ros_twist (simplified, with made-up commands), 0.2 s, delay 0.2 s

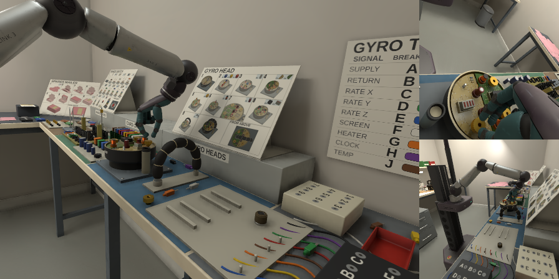R 594 79 920, 1 0 -100, -65 76 -1, 9, tips 15 34 124, 24 57 125, 6 59 125, -10 40 66, -22 39 59. Base. Camera 165 -587 1081, 72 66 -21, 68 -73 7

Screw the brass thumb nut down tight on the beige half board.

twist: {linear: {x: -0.005, y: -0.005, z: -0.009}, angular: {x: -0.01, y: -0.01, z: -1.94}}
gripper: {position: 0.000}
thumb: {thumb_x: 0.010, thumb_y: 0.093, thumb_z: -0.030}
index: {index_x: -0.010, index_y: -0.047, index_z: -0.016}
middle: {middle_x: 0.000, middle_y: -0.053, middle_z: -0.015}
ring: {ring_x: 0.000, ring_y: 0.000, ring_z: -0.014}
little: {little_x: 0.000, little_y: 0.000, little_z: -0.014}
cmd_vel: {linear: {x: 0.000, y: 0.000}, angular: {z: 0.00}}
